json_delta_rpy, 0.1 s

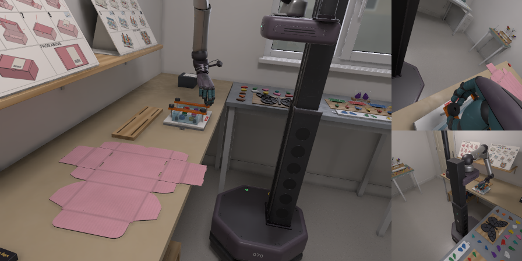R 356 9 866, 0 0 -100, -53 85 0, 26, tips 15 26 124, 24 67 125, 6 68 125, -10 40 66, -21 39 59. Base. Camera 188 1274 1294, 15 -90 -42, -98 -20 7

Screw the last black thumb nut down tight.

{"arm": {"position": {"x": -0.8, "y": -0.5, "z": 0.1}, "rotation": {"roll": 0.0, "pitch": 0.0, "yaw": -3.6}, "grip": 0.20, "thumb": {"thumb_x": 0.1, "thumb_y": 1.0, "thumb_z": 0.0}, "index": {"index_x": 0.0, "index_y": -0.9, "index_z": 0.0}, "middle": {"middle_x": 0.0, "middle_y": -1.0, "middle_z": 0.0}}}
